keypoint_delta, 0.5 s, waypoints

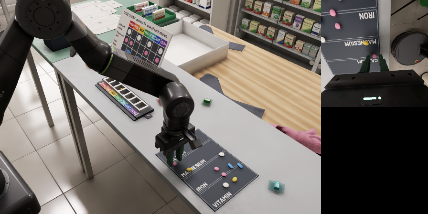R 39 699 595, 0 100 0, -78 0 -63, 24. Base. Camera 729, 0 64 77, 100 1 0

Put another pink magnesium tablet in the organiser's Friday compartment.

R499512500490499492512499509
